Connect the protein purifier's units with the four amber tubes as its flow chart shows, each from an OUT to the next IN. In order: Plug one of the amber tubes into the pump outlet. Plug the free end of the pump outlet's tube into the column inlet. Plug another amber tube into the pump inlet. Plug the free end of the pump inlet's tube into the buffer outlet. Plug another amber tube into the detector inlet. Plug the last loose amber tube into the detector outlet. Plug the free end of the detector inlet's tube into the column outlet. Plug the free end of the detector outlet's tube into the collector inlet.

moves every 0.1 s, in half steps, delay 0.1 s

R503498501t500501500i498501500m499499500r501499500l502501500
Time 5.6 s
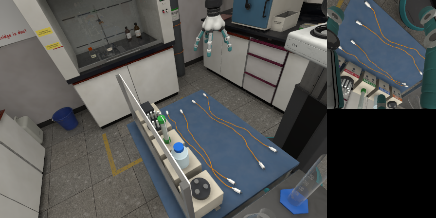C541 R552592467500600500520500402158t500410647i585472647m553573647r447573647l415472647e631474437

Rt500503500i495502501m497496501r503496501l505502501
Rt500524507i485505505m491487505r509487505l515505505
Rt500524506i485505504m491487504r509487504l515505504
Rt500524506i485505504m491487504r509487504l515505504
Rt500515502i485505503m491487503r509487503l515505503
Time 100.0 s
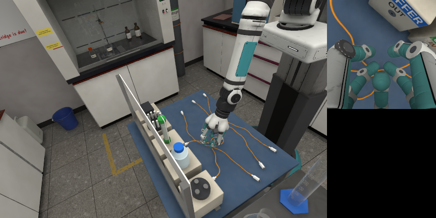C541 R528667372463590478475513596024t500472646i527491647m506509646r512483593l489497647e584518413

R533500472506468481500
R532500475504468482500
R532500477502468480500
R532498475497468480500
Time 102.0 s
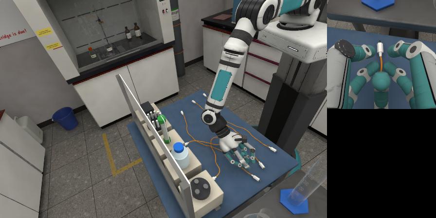C541 R561676345548564441423564507024t500472646i527491647m507509646r512483593l489497647e574546413

R508538497
R504524501498500501500
hold
R501498502500500500500
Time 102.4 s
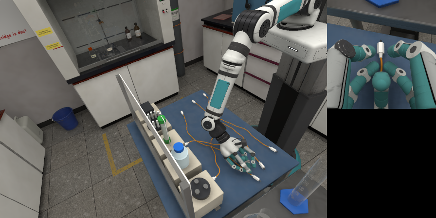C541 R562683344550560438423564500024t500472646i527491647m507509646r512483593l489497647e573557413

hold
R503498501
R512504492
R523510480
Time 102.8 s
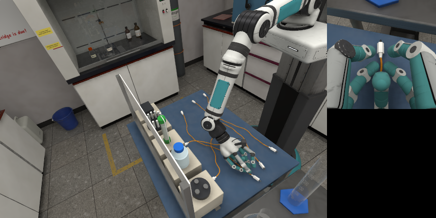C541 R562683344550560438424564501024t500472646i527491647m507509646r512483593l489497647e573557413

R524516477
R518520484500500500500
R512520492
R505514496
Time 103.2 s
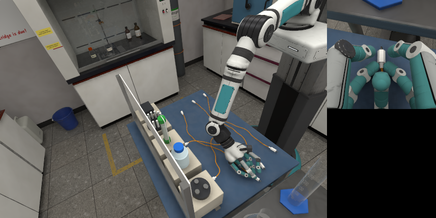C541 R567687339551560438424565501024t500472646i527491647m507509646r512483593l489497647e576561410

R503506501500500500500
hold
Rm501501501l499500500
R503498501m501502501l497500500
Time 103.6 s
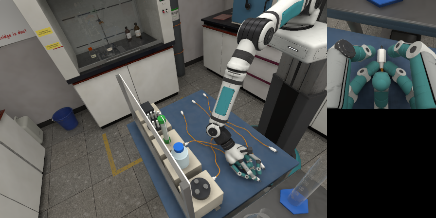C541 R567689339551560438424565501024t500472646i527491647m507509646r512483593l489496647e576563410

hold
Rm501503501l496501500
Rl497501501
Rm497499500l503503500
Rl503502500
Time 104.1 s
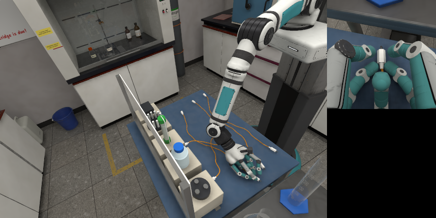C541 R567689339551560438424565501025t500472646i527491647m508510647r512483593l488496646e576563410

hold
Rm496499500l503502500
Rm496499499
Rm496498499
Rm494497497l504502499
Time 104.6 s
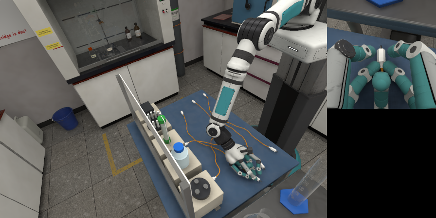C541 R567689339551560438424565501023t500472646i527491647m506508647r512483593l490497647e576563410

Rm494496496l505502497
Rl507503496
Rm494496496
Rm493496496
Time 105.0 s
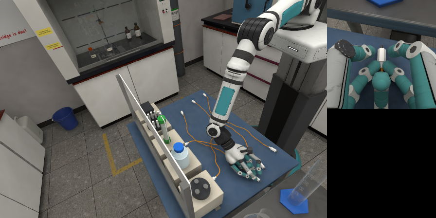C541 R567689339551560438424565501023t500472646i527491647m506507647r512483593l491497647e576563410

Rl506504496
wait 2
R501490502
R501480502
R501472502
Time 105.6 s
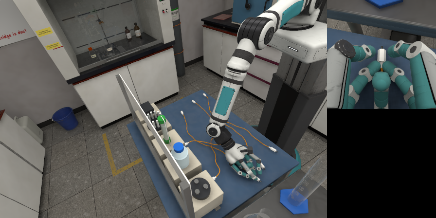C541 R567688339551560438424565501023t500472646i527491647m505508647r512483593l491497647e576562410

R503468503
R501476502
R501488502
hold
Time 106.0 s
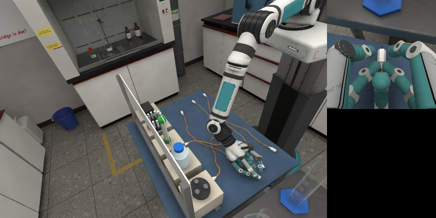C541 R567683339551560438424565501023t500472646i527491647m505508647r512483593l491497647e576557409

hold
R498488501511506501500
R495476497522514501500
R492474494527520504500
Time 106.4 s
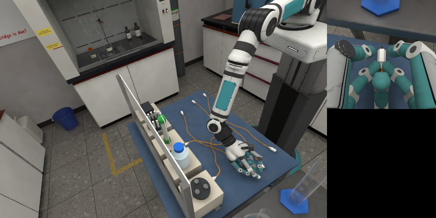C541 R566681339548564440424564507023t500472646i527491647m505508647r512483593l491497647e576555409

R494480494528522503500
R492482494527524506500
R490482495526526508500
R490484495526528508500
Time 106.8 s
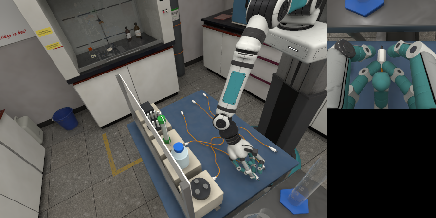C541 R564678337536577447425558532023t500472646i527491647m505508647r512483593l491497647e580544406

R490486495524528509500
R489488493520530510500
R487490494518530511500
R487492494516532511500
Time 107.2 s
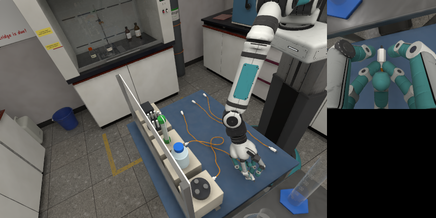C541 R561676336520587455432545557023t500472646i527491647m505508647r512483593l491497647e585535403

R487494494515532512500
R485494492511534513500
R487496492509534514500
R487498494505534515500
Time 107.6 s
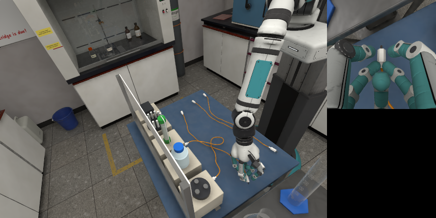C541 R556675334501592461445533577023t500472646i527491647m505508647r512483593l491497647e590531400

R487498494503534516500
R486500496501536515500
R486500496499534515500
R488502496497534516500
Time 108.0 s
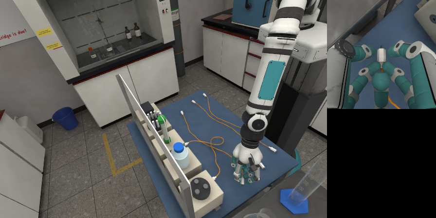C541 R552675332482592465464527589023t500472646i527491647m505508647r512483593l491497647e595530396

R488500496493534517500
R488500496489532516500
R488502496486532515500
R489502497484532516500
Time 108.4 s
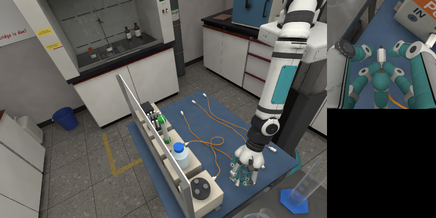C541 R549676330463587466483529594023t500472646i527491647m505508647r512483593l491497647e599532393

R486502496482532516500
R486502496480530515500
R488502496479528513500
R486502496477526514500
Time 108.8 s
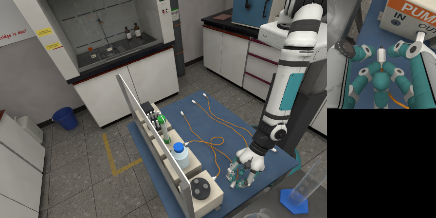C541 R545677328446577466501541591023t500472646i527491647m505508647r512483593l491497647e602536390

R486504496475524515500
R488502496473524513500
R488502496473522513500
R484502495478514511500
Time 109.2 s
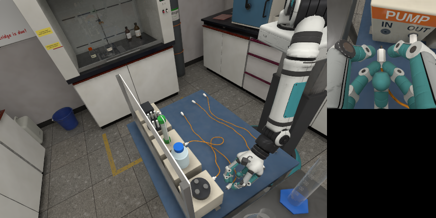C541 R541677327433565464513558580023t500472646i527491647m505508647r512483593l491497647e604543387

R481502494485508507500
R489502497492504503500
R496498499
hold
